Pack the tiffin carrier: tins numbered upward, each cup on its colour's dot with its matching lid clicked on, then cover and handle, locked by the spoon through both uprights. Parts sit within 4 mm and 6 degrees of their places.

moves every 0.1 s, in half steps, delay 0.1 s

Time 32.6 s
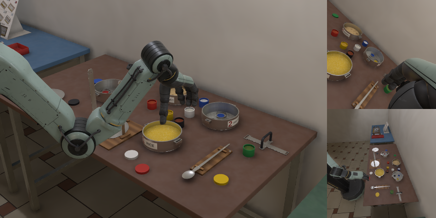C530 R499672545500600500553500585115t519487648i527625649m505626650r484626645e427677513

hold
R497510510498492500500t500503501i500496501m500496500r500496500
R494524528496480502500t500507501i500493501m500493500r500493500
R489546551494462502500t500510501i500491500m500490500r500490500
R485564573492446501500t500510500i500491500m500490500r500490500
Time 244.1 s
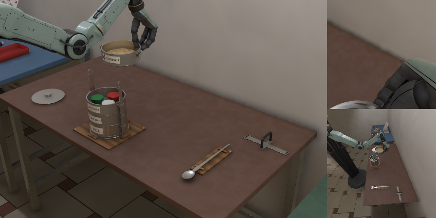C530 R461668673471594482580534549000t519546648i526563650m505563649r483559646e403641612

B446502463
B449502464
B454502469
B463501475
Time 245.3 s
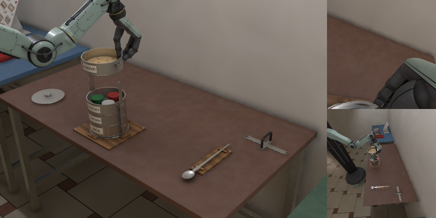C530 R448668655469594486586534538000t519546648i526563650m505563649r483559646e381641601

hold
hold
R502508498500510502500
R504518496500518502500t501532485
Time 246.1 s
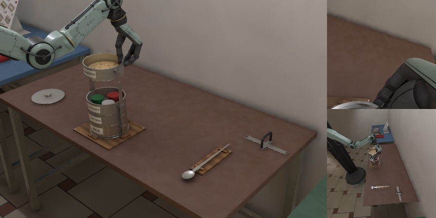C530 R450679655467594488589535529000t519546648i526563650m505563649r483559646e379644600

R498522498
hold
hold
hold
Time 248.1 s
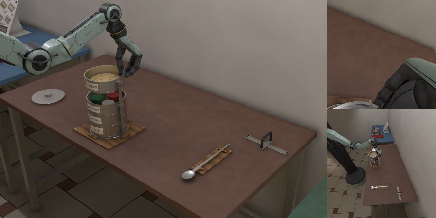C530 R449687655470594486589533531000t519546648i526563650m505563649r483559646e376648599

R496536498
R498546498
R500544500
R498536498
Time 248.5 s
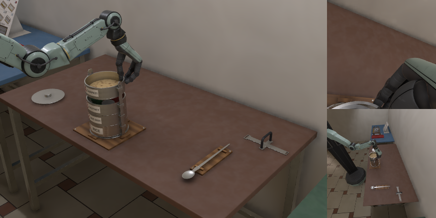C530 R449697655470594486589533531000t519546648i526563650m505563649r483559646e374650597

R498524498
R500510500
hold
hold
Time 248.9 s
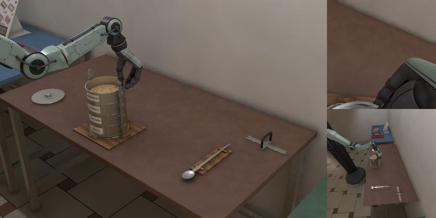C530 R449701655470594486589533531000t519546648i526563650m505563649r483559646e374651597

R498500500500500500500t501524490i500483493m501492496
Rt500508497i500494498m500497499
Rt500499500i500501500m500501500
Rr500501500
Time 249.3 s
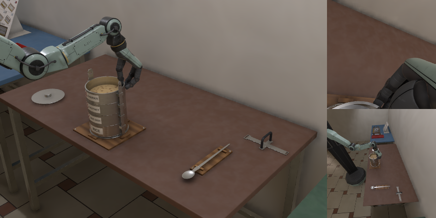C530 R449700655471595486589532531000t519545648i526564650m505563649r483559646e373651597

R500500498i500501500m500501500r500502500
Rt500500499i500501500m500501500r500502500
Rt500498500i500503500m500503500r500504500
Rt500494500i500509500m500509500r500508500
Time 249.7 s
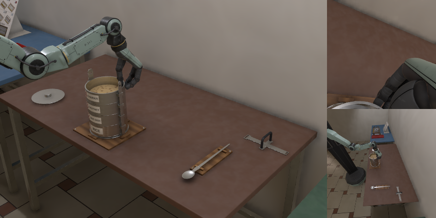C530 R449701655470594486589533531004t519543648i526566650m505565649r483561646e374651597

Ri501508499m500508500r500509500
Rt501497501i501504500m500505501r500509500
R500498500t501499501i501502500m500502501r500507500
R500484500t500496500i500504500m500505500r500508500
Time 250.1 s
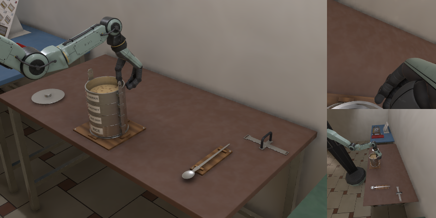C530 R449700655470594486589533531017t519538649i527574650m505573650r483573646e374651597

R500470500502500500500t500493500i500507500m500507500r500509500
R500460500504500502500t500494500
R500456498
R500460498502500500500
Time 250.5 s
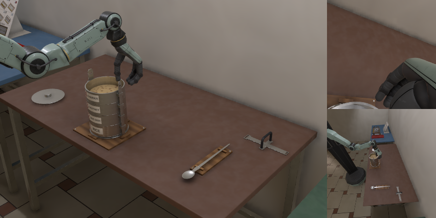C530 R449692655470594488589533532030t519532649i527580650m505580650r483581646e375650597

R500470500502498500500
R498482500
R500494500500500502500
R500500500
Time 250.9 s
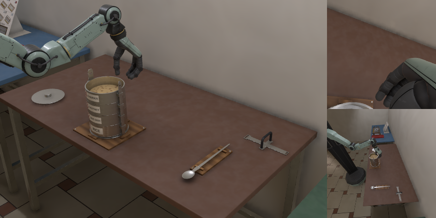C530 R449688655470595488589533533030t519532649i527581650m505580650r483581646e376649597

hold
hold
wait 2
R500500502
hold
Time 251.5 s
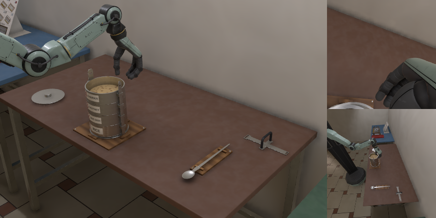C530 R449688655469594488588533533030t519532649i527581650m505580650r483581646e376649597

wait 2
Rt500499501i500502501m500501500
Rt500490502i501513503m501508501r501494497
Rt500474502i502524502m501522502r501478482
Rt500465499i503535499m502534501r503466457
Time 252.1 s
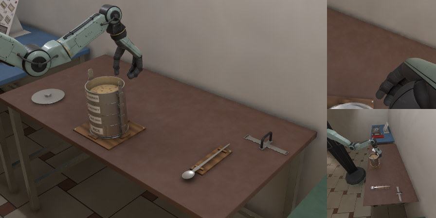C530 R449688655469594488588533533054t519520651i528595653m505591651r484571639e376649597

Rt500467497i503531497m503534499r502476447
Rm502523498r502492458
Rr500500482
Rm500503499r500500494
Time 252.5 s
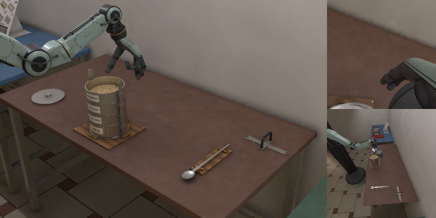C530 R449688655469594488589533533115t519488648i531624650m508625650r487547583e376649597

Rr500501497
R493500512500504500500t500507501i500497500m500496499
R480500533502508498500t500511501i500493500m500493500
R464502562502512496500t500512501i500491500m500491500
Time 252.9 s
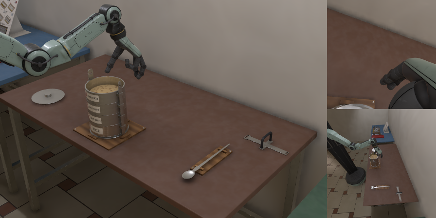C530 R447688658469595490590532530107t519494649i531619651m508622650r487548580e375649599

R450504589500520494500t500511500i500492499m500490500
R434514598502518494500t500511500i500492499m500490500
R417536585502506494500t500511500i500491500m500490500
R404552568502490492500t500511500i500490500m500489500
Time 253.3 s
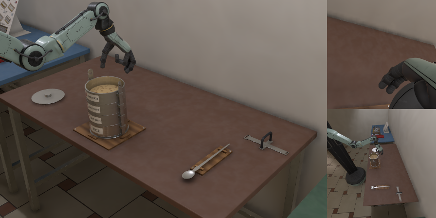C530 R430694680473596494593528522077t519510649i531606650m508607650r487548580e366649608

R394552560505474490500t500511500i500490500m500489500
R388552555507464490500t500509500i500490500m500489500
R388554553506462492500t500508500i500490500m500489500
R390554553504462492500t500498500i500499500m501500500
